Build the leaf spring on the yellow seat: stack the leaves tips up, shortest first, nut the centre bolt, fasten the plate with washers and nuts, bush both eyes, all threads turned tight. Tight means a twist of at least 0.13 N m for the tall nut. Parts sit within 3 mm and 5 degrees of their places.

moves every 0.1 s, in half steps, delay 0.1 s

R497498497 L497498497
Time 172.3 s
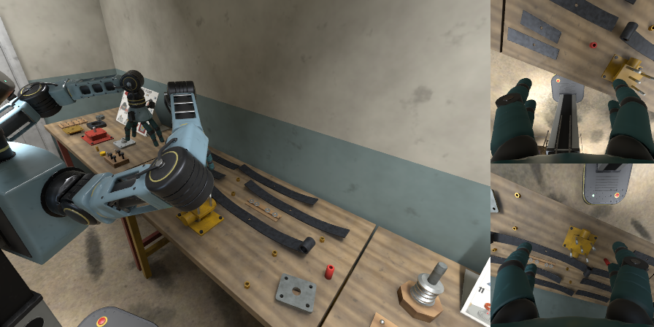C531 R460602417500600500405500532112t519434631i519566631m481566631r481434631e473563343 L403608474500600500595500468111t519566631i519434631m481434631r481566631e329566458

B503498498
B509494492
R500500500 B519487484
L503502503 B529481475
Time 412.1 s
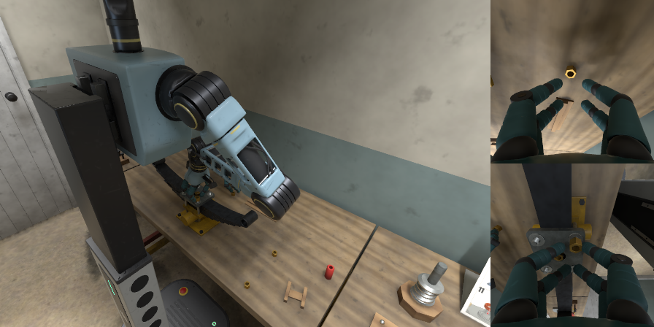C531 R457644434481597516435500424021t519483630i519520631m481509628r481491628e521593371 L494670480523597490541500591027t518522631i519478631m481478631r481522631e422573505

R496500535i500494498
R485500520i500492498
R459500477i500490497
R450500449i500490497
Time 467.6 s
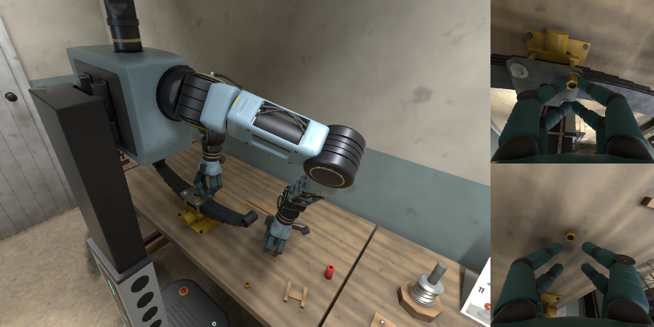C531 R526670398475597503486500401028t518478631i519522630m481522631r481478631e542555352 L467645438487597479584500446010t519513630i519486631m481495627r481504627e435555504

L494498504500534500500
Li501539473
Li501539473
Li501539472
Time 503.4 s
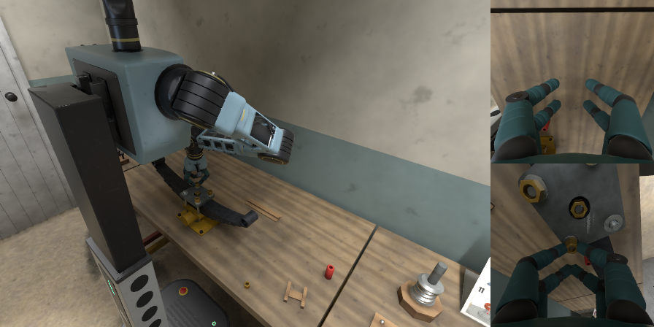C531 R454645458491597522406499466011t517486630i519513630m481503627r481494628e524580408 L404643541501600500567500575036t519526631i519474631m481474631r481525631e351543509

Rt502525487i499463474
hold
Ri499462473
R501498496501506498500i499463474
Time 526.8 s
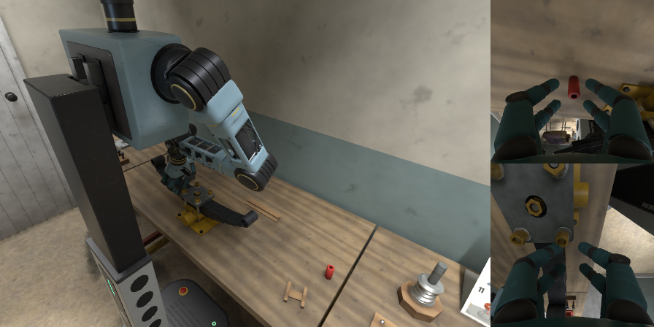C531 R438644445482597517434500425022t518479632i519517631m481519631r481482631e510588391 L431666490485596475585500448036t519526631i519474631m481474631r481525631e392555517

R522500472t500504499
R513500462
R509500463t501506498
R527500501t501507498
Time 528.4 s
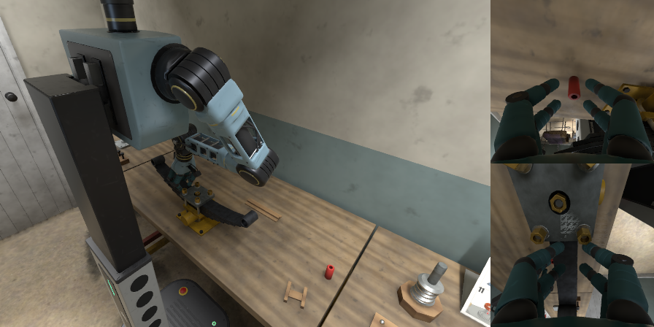C531 R441644451482597516434500425023t519481631i519520632m481519631r481482631e511587394 L431666490485595475585500448036t519526631i519474631m481474631r481525631e392555517

R464498458i500499499
Ri500502500
hold
hold
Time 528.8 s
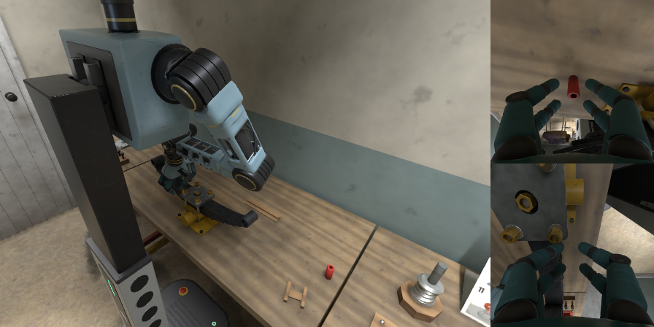C531 R435644444482597517434500425020t519481631i519517630m481519631r481482631e508589392 L431666489485596475585500448036t519526631i519474631m481474631r481525631e392555517

R501500496
Rt500501500
hold
R500500494
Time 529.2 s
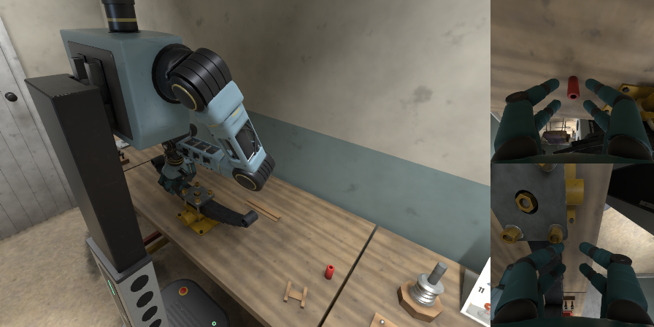C531 R435644444482597516434500425021t519481631i519518631m481519631r481482631e508589392 L432666490484596475585500448036t519526631i519474631m481474631r481525631e392555517

hold
R502500494
R502500494
hold
hold
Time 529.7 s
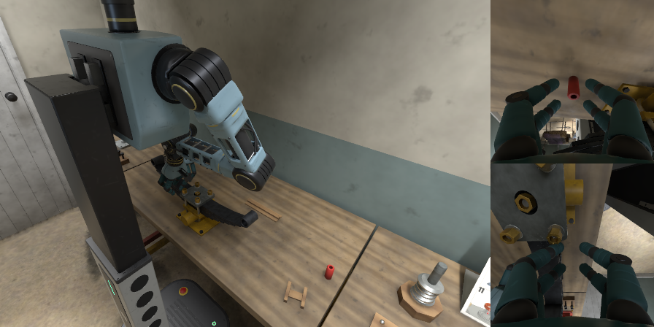C531 R435644444482597516434500425021t518481631i519518631m481519631r481482631e508589392 L432666490485596475585500448036t519526631i519474631m481474631r481525631e392555517

R514500496t500502499
R526500498
R535500497
R539500492
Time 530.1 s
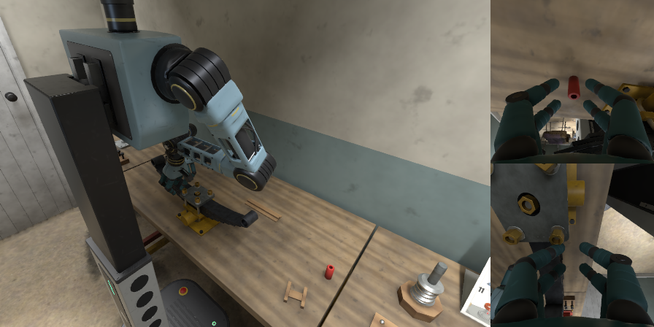C531 R436644444481597517434500425019t517483631i519518631m481519631r481482631e509589391 L431666490485596475585500448036t519526631i519474631m481474631r481525631e392555517

R536502481
R531502471t502499500
R519500458t502504499
R509498463t502506499
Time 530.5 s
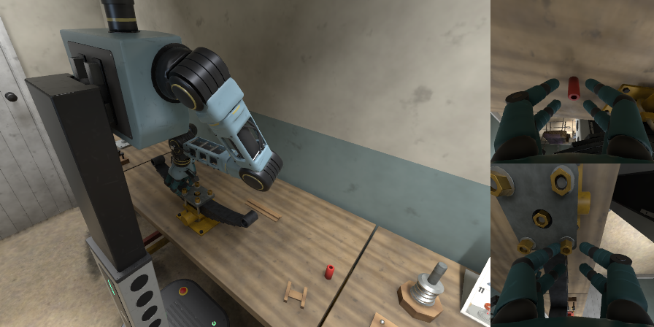C531 R442645443481597517434500425025t518477632i519518631m481519631r481482631e513587388 L432666490484595475585500448036t519526631i519474631m481474631r481525631e393555517

R525500502t501507499
R546500545t501503499
R539500554t500499500
R514500534
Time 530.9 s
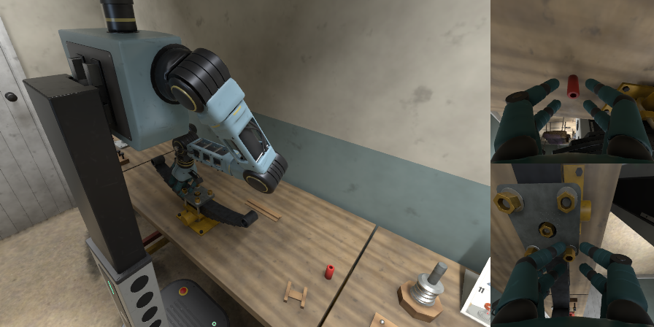C531 R446644443482597517434500425018t519484630i519518631m481519631r481482631e516586386 L431666489485596475585500448036t519526631i519474631m481474631r481525631e392555517

R485498512
R472498503
R469498510t499500500
R473498522
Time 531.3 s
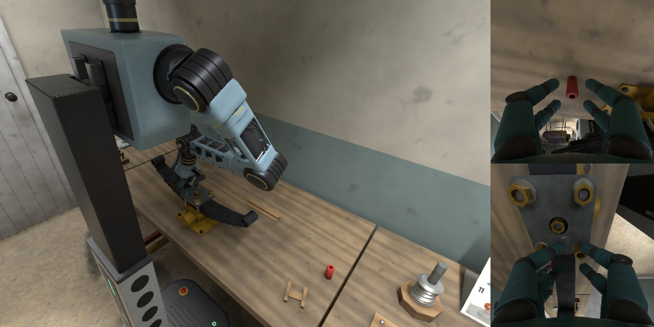C531 R446645446482597516434500425022t519482631i519519631m481519631r481482631e515586389 L432666489484596475585500448036t519526631i519474631m481474631r481525631e392555517

R484500535i500498500
R490500535
R472500497i500493499e485504512
R452500454i500491498
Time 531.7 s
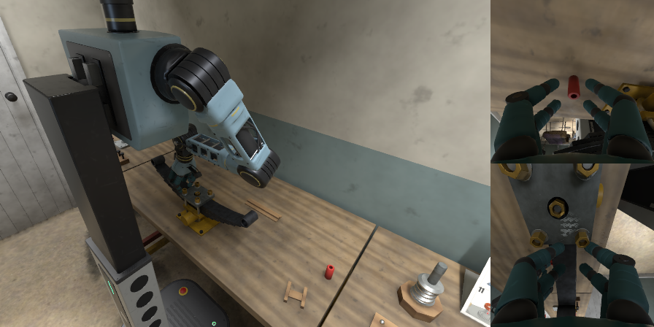C531 R442645450482597516434500425027t518482631i519525632m481519631r481482631e512587393 L431666489485596475585500448036t519526631i519474631m481474631r481525631e392555517

R460500444i500491498
R488498460i500498499
R515500482i500501500
R528500486
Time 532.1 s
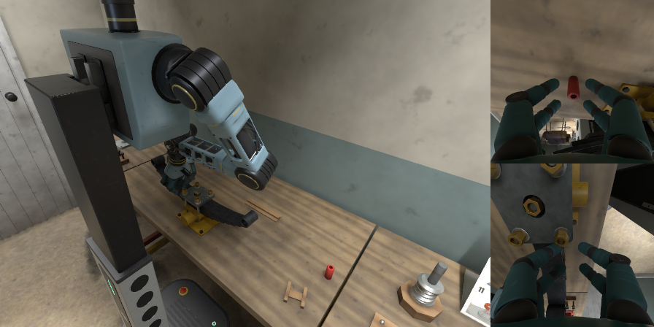C531 R438644445482597517434501425023t517478632i519516630m481519631r481482631e510588392 L431666490485596475585500448036t519526631i519474631m481474631r481525631e392555517

R528500480t501505499
R522500472t502506499
R511500462
R506500464t501508498
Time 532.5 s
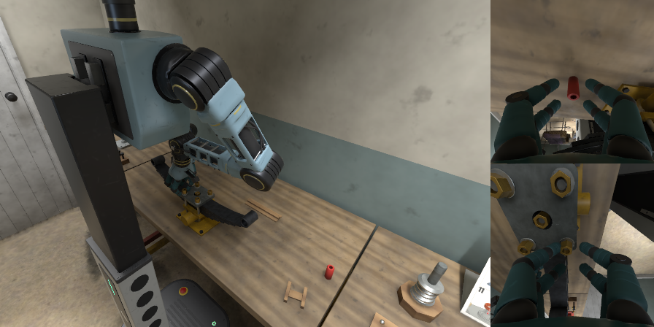C531 R442645443482597517434500425024t519478632i519518631m481519631r481482631e513587389 L432666490484595475585500448036t519526631i519474631m481474631r481525631e392555517

R527500501t501508498
R549500542t500506498
R541500552t500499500
R512500534t499497501
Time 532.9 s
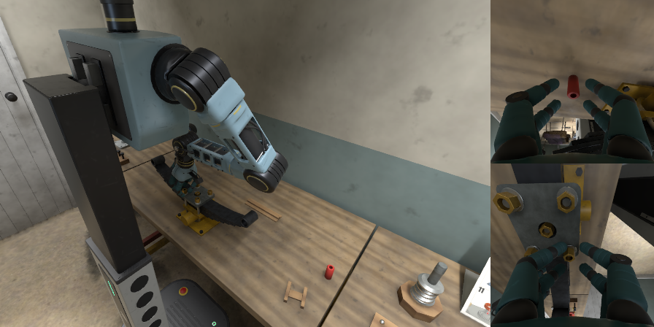C531 R446645443482597517434500425016t520486630i519518631m481519631r481482631e516586387 L431666489485596475585500448036t519526631i519474631m481474631r481525631e392555517

R483500513t499496501
R472500503
R471498511
R475498523i500501501
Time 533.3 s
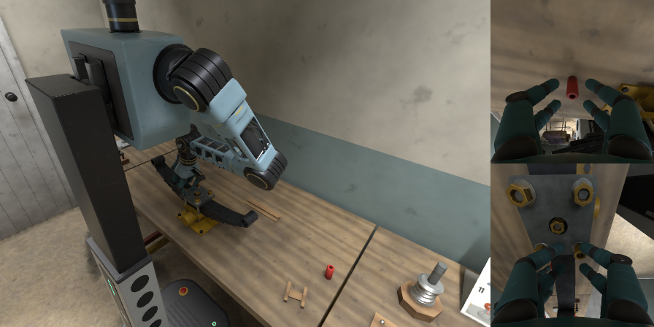C531 R446645446482597516434500425021t519482631i519519631m481519631r481482631e515586389 L432666489484596475585500448036t519526631i519474631m481474631r481525631e392555517

R484500535
R490500535i500496499
R470500496i500493499
R451500453i500491498e479512495
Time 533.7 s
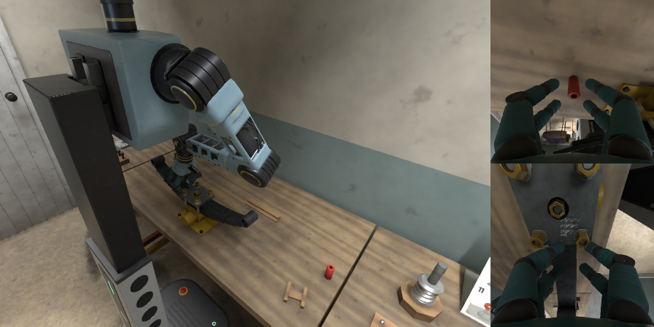C531 R442645451482597516434500425027t519481631i519525632m481519631r481482631e512587393 L431666490485596475585500448036t519526631i519474631m481474631r481525631e392555517

R460500444i500491498
R490498461i500498499
R517500482i500501500
R528500486t501504499
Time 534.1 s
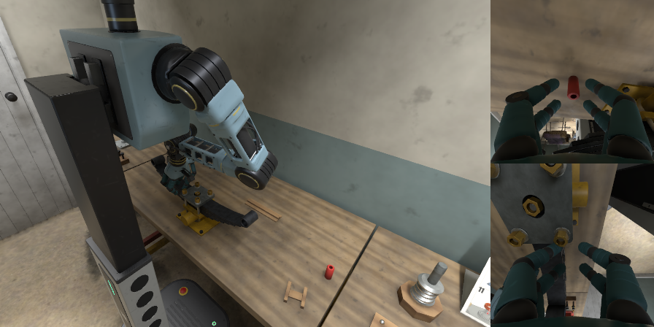C531 R438645445482597517434501425023t518477632i519517631m481519631r481482631e510588392 L431666490485596475585500448036t519526631i519474631m481474631r481525631e392555517

R528500480t501505499
R523500470t501506499
R511500462t501507498
R508500465t501508498
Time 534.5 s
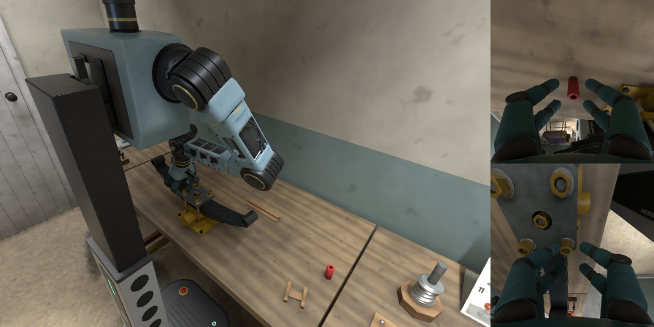C531 R442645442482597517434500425025t518477632i519518631m481519631r481482631e514587389 L432666490484595475585500448036t519526631i519474631m481474631r481525631e393555517

R527500501t501508498
R549500542
R539500552t500499500
R512500534t499497501
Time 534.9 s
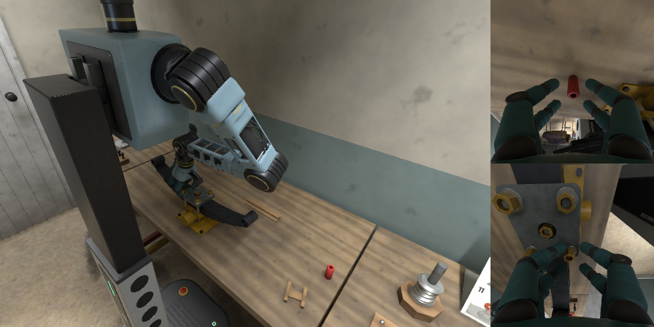C531 R446645443482597517434500425017t520485630i519518631m481519631r481482631e516586387 L431666489485596475585500448036t519526631i519474631m481474631r481525631e392555517

R483500513
R473500505t499498501
R471498511
R476498521
